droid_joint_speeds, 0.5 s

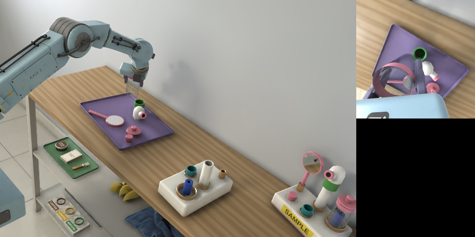R joints -10 60 -4 56 7 50 130, 799 138 140, 35 22 -91, 54 -84 0, 53. Torso joints 542. Base. Camera -111 -779 818, 67 51 -53, 68 -72 17

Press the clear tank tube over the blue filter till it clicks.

[0.49, -0.30, 0.28, 0.55, 0.03, -0.16, -0.54, 0.37, 0.001, 0.000, 0.000, 0.000]
